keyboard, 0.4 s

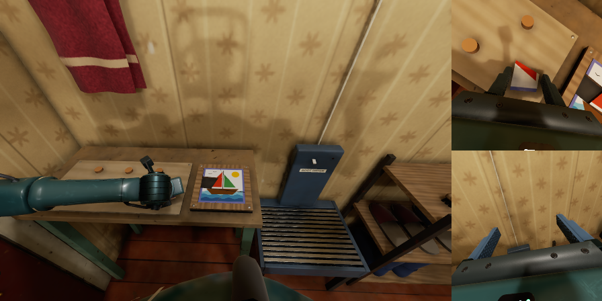R 458 25 201, 22 7 97, 97 -9 -22, 110. L -197 474 353, -21 80 56, 94 0 35, 58. Base. Head 6 40. Camera 1291, 0 64 77, 100 0 0

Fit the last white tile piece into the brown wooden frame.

L> x14
